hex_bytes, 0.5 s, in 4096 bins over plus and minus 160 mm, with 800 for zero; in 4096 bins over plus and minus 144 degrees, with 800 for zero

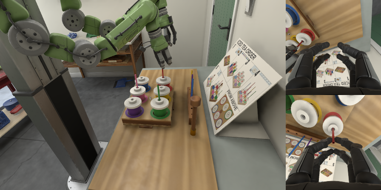R 74 324 747, 25 97 7, -25 0 97, 3, tips 18 -9 147, 18 10 147, -18 7 146, -18 -6 146. L 120 272 908, 20 97 -16, 62 0 78, 20, tips 18 18 146, 18 -18 147, -18 -18 147, -18 17 147. Base. Camera 524, -7 55 83, 99 12 0

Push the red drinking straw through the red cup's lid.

7FB7FE815802801807FFF8007E680880081B8158008118018007EF801800800800800800800D7B800800800800800800800800800800800800800800800
